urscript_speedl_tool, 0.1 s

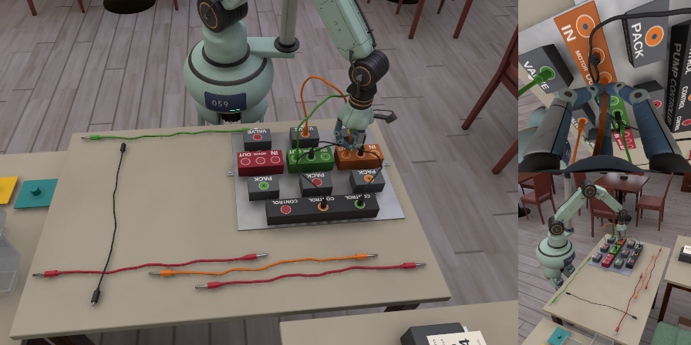R 267 787 780, 0 100 0, -68 0 -73, 3, tips 0 -10 147, 8 5 147, -7 5 146. Base. Camera 884, 1 76 65, 100 -1 0

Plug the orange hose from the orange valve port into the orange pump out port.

speedl(in_tool([0.007, 0.003, 0.046, 0.00, 0.00, 0.00]), a=5)
rq_move(255)
set_thumb([0.000, 0.020, -0.011])
set_index([-0.010, -0.010, -0.020])
set_middle([0.011, -0.010, -0.011])
set_base([0.000, 0.000, 0.00])
